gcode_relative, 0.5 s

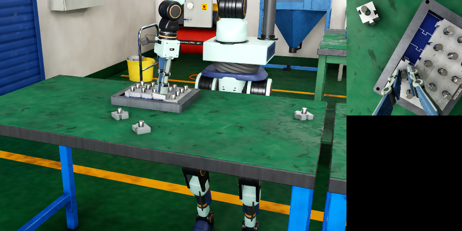R 416 -154 72, 6 -10 -99, -70 -71 3, 17. Base. Camera 1763 445 480, -87 -36 -33, -38 92 0

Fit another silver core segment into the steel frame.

G91 G1 X2.0 Y-2.8 Z-10.9 A4.9 B2.8 C0.2 S0.0
